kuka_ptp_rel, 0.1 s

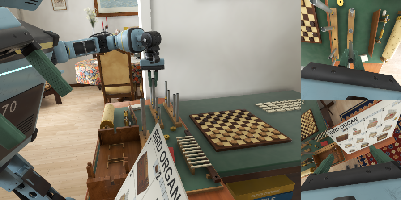R joints 131 74 -65 134 -83 95 -118, 402 -294 365, 49 11 -87, 3 -99 -11, 110. L joints 121 66 -91 99 -87 93 -53, 497 397 191, 0 0 -100, -100 -6 0, 15. Torso joints 414. Base. Camera 561 -511 453, -8 93 -36, 100 7 -5

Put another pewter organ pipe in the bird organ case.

R: PTP_REL {A1 0.00, A2 -0.05, A3 -0.01, A4 -0.01, A5 -0.02, A6 0.02, A7 0.03}
L: PTP_REL {A1 0.85, A2 -0.93, A3 0.93, A4 1.99, A5 1.07, A6 1.27, A7 3.51}
L: GRIP(0.0)
